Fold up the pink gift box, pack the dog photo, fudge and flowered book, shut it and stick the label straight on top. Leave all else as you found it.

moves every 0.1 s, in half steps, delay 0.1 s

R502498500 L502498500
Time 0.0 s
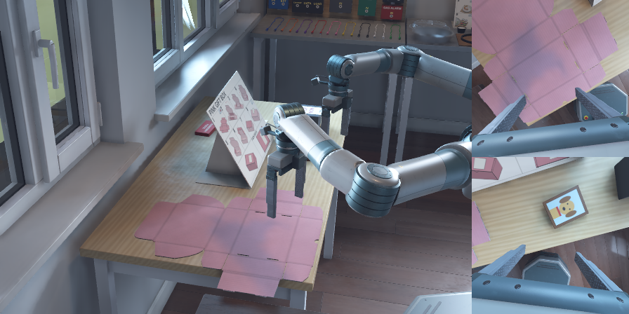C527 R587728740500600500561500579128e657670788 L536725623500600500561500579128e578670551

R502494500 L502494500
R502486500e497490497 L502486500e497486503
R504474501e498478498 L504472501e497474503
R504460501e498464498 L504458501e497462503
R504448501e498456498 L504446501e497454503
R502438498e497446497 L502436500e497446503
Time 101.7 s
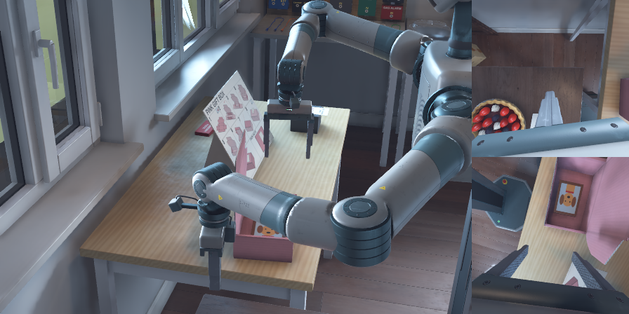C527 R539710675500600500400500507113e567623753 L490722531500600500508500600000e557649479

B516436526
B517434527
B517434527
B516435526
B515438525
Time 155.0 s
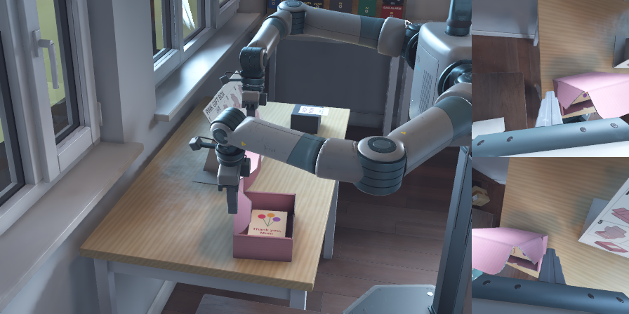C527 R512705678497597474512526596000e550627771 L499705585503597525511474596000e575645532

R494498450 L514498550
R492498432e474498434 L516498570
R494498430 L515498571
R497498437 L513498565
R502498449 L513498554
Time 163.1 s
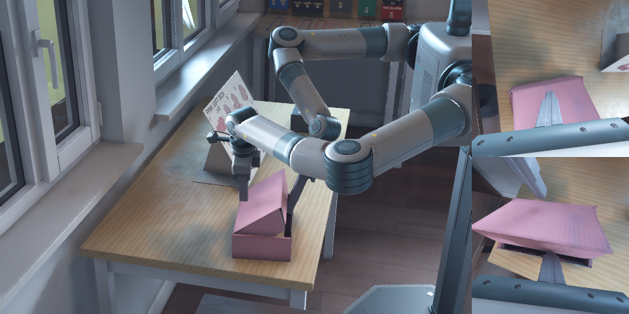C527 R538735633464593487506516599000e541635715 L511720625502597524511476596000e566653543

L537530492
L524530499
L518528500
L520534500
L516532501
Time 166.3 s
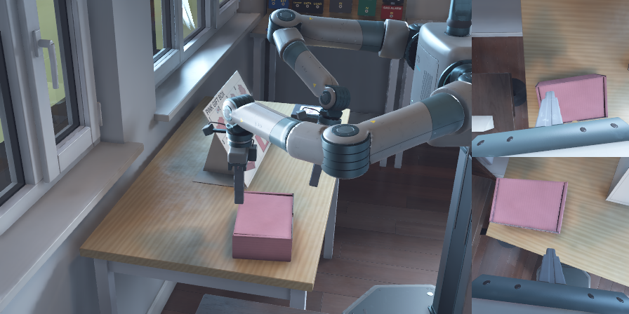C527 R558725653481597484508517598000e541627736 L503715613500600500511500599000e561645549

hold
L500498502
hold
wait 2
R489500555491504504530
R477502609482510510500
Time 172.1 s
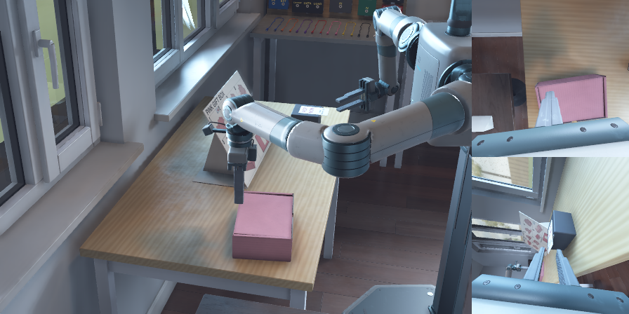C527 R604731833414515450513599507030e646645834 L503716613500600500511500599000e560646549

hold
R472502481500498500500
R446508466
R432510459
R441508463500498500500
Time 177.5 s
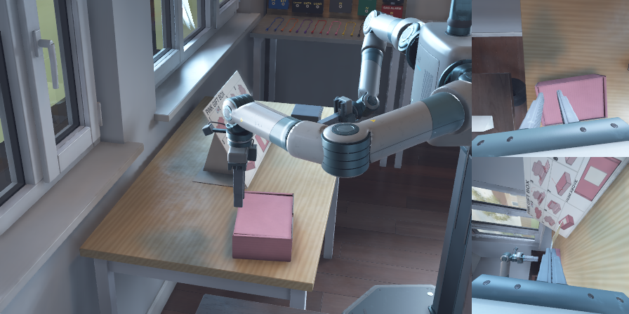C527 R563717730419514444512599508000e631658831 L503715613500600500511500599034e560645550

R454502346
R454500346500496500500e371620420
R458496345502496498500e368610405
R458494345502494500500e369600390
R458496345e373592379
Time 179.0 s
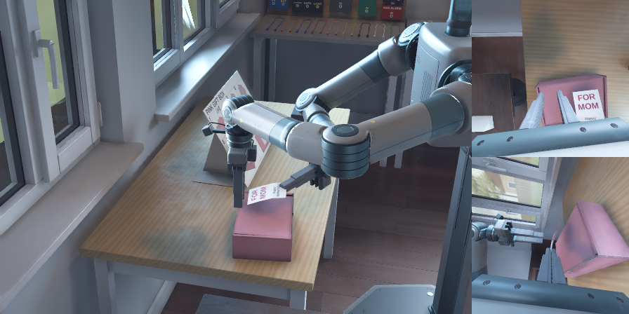C527 R533720633423514438512599509000e570705757 L503716613500600500511500599034e560645550

hold
hold
hold
hold
hold
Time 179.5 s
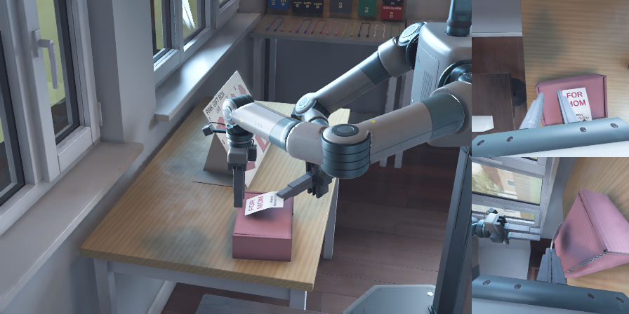C527 R532722631423515438512599509000e569705756 L503716613500600500511500599034e560645549

hold
R503498504
L502498500
R501498504
hold
hold
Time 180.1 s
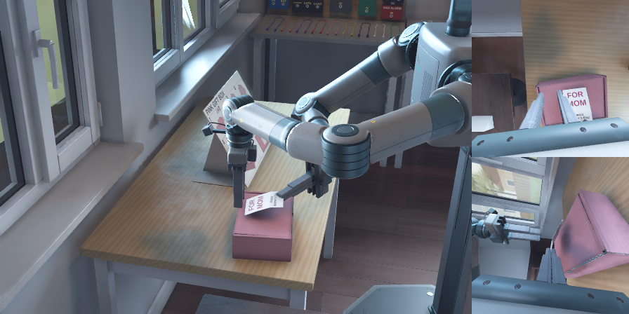C527 R532722631423515437512599509000e569705756 L503716613500600500511500599034e560645549

R502498502
hold
R502506500 L514506528
R500518498500502500500 L531522573
R501530496 L542552604
R506532499e511514492 L541586600
R508528500e509512496 L531594569
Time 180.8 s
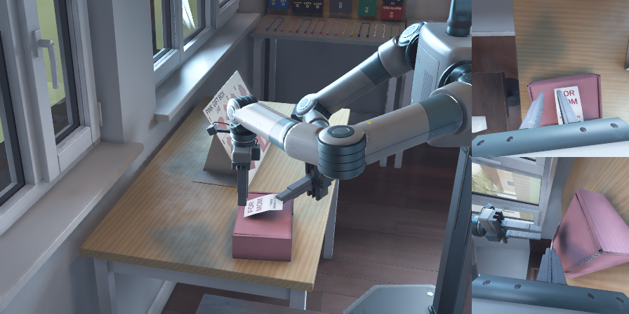C527 R531725630423515438512599510000e571706756 L507719622500600500511500599034e558648554

R508522500e508508498 L519576535
R506514499e506506499 L509546514
Re502502500 L505528503
L502516502
L502516500
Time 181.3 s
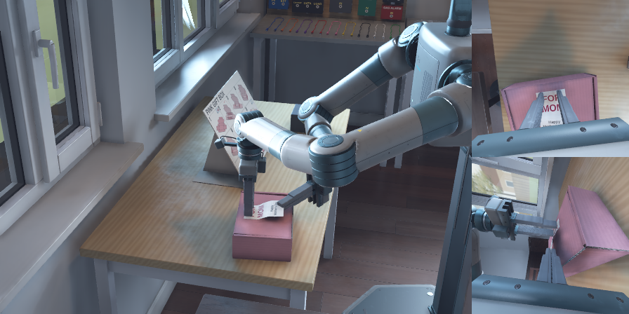C527 R532729630423515438512599509000e572708755 L511733630499600500511500599034e557657559

hold
hold
R502494500500500500515
R504490499 L502514500498498498500
R505488503
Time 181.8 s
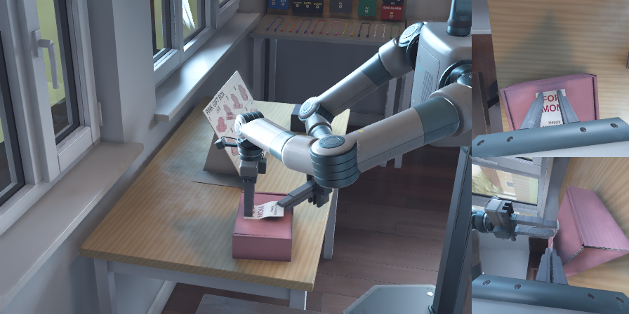C527 R532729630423514438512599508015e573709755 L511734630499600500511500599034e556657559

R510488508
R532488528
R559486549 L502510500
R581482565e532506559 L502498500
R590474571e537504562 L506486501
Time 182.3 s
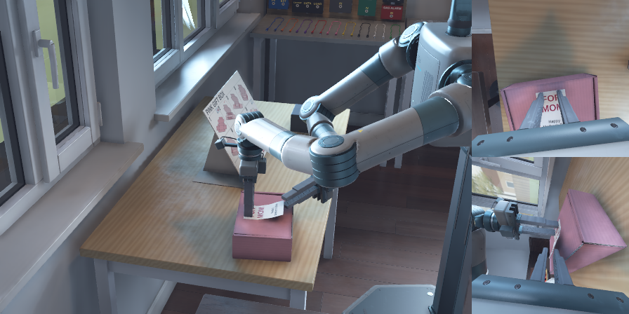C527 R539727635423515438512599509015e576709761 L511734630499600500510500599034e556657560

R593470573e540504563 L524482499
R590468571 L540486496
R565476550 L540506496
R536488525 L524524497
L508524500
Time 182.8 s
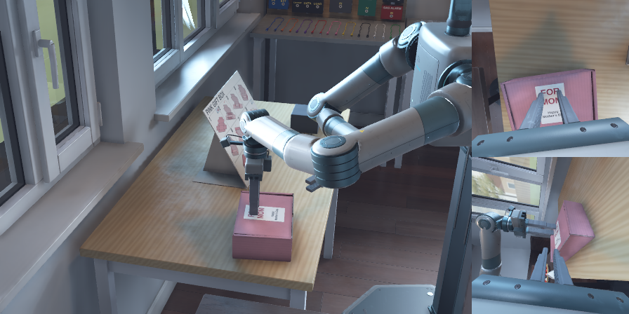C527 R556721649423515438512599509015e583711772 L516733630500600500510500599034e558657557

hold
L500498500
L504484499
R500498500 L522482498
L540486496e509492482
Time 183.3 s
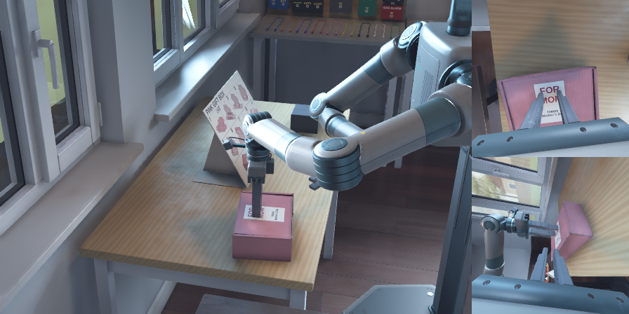C527 R556722650423515438512599509015e584711772 L516733630500600500510500599034e558657556

L540506496e509500484
L524524497
L508526498
L502512502
L502496502
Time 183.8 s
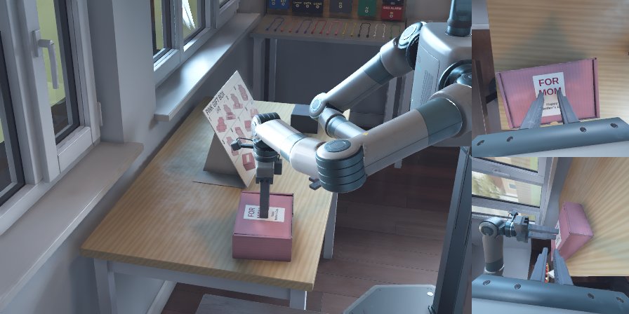C527 R557721650423515438512599509015e584711772 L522734629499600500510500599034e559657554

L504484501
L522480499
L540484496
L540506496
L524526497
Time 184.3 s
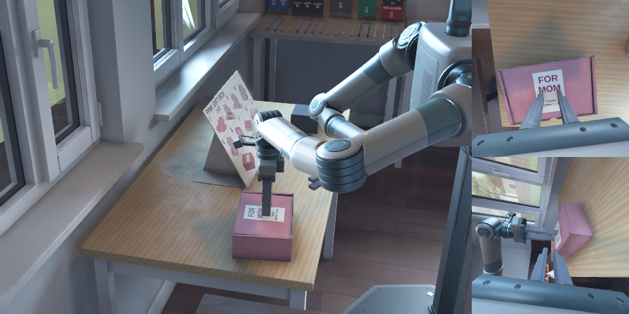C527 R556721650423515438512599509015e584711772 L525732629500600500510500599034e561656552

L508528500
L502514500
L502496500
L504482499
L522480498
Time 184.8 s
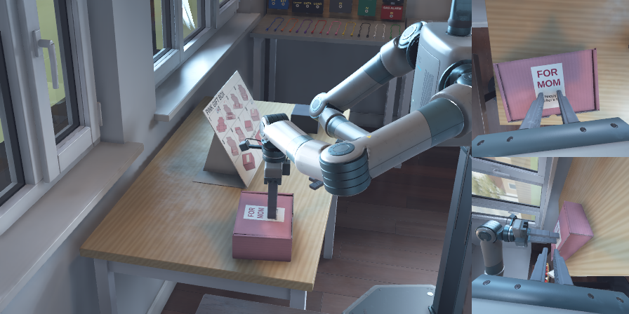C527 R557721650423515438512599509015e584711772 L527734629500600500510500599034e561658551

L540484498
L540508498
L524526499
L508528498
hold
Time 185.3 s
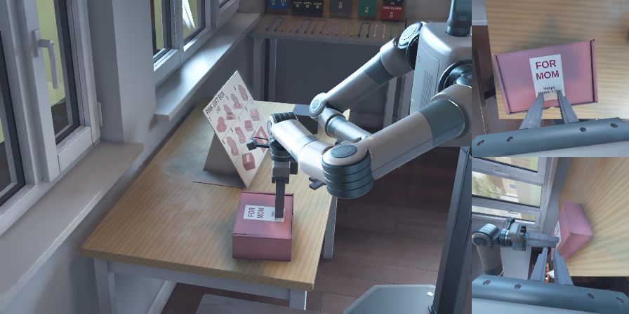C527 R557721650423515438512599509015e584711772 L533734628500600500510500599034e563659550

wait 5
R500500500
hold
hold
R500498500500500500540 L502460491500500498536e498470492
R500498500500500500540 L503414477
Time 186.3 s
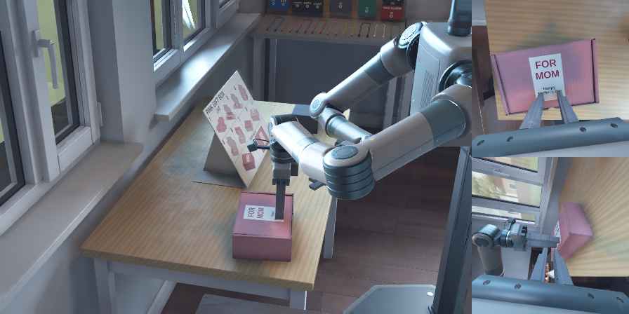C527 R557721650423515438512599509015e584711772 L532734628499600500510500599034e563659549

R502498500500500500540 L502390438
R504496499500500500519 L506404399
L507430364
L504444352
L503450348e591460406
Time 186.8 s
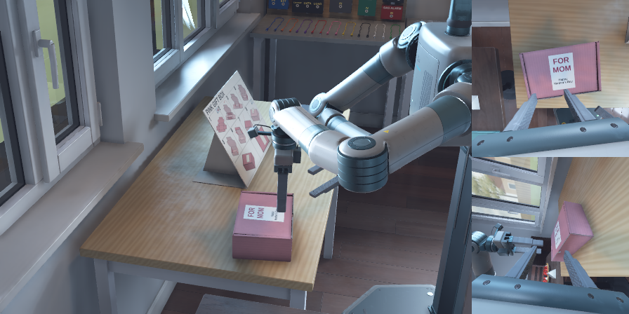C527 R556721649423515438512599509070e583711772 L533716610500600500510500599070e574647533

L503450348
L505452348
L505454356
L503468397
R502500502
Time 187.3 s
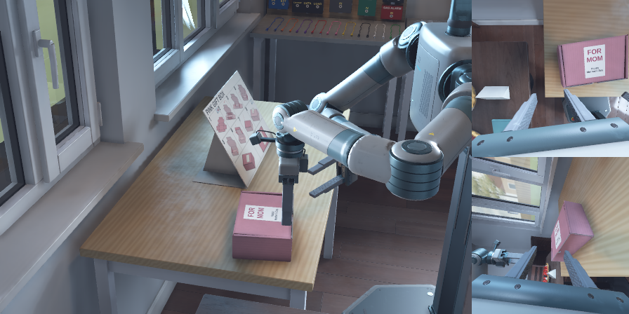C527 R556721649423515438512599509070e583711772 L533707581500600500510500599070e591641518

hold
L500496502
hold
hold
hold
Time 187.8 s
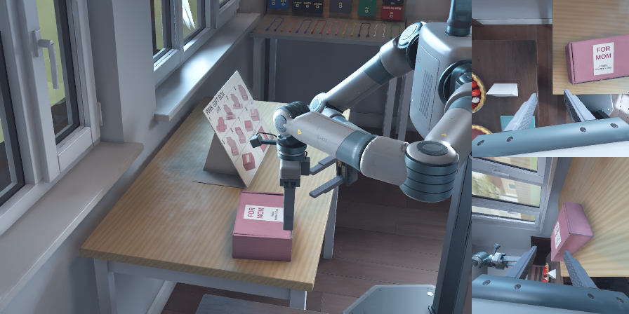C527 R556721649423515438512599509070e584711772 L533705574500600500510500599070e595640516

hold
R503498504
hold
hold
hold
R502498502
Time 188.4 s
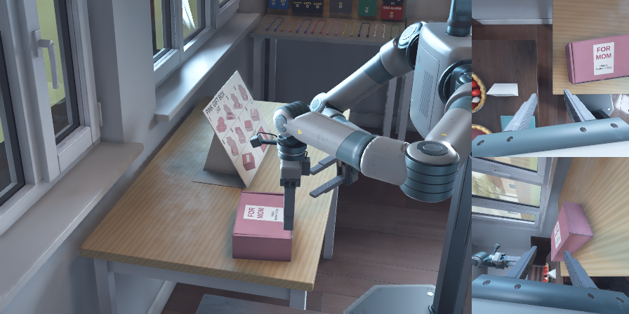C527 R557721649423515438512599509070e584711772 L533705574500600500510500599070e595640516

hold
hold
hold
hold
R502498502
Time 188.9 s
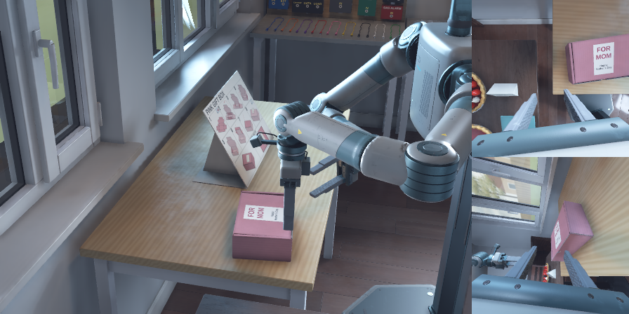C527 R557721649423515438512599509070e584711772 L533705574500600500510500599070e595640516

hold
hold
hold
hold
hold
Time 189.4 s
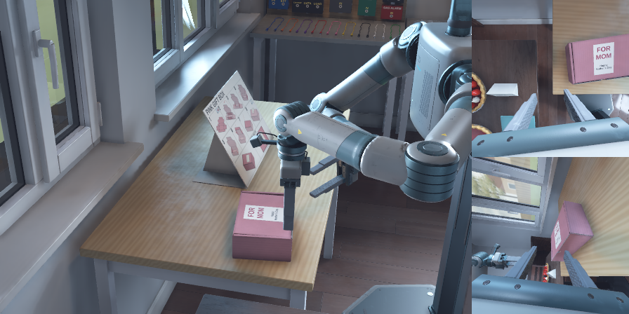C527 R557721649423515438512599509070e584711772 L533705574500600500510500599070e595640516

done
